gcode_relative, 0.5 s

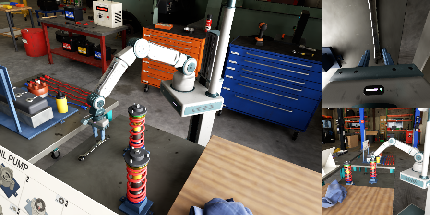R 654 194 54, 0 1 -100, 64 -77 -1, 38. Base. Camera 773 1217 868, -36 -77 -52, -92 38 7

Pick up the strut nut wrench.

G91 G1 X2.1 Y-1.2 Z-39.2 A0.0 B0.0 C0.6 S38.3
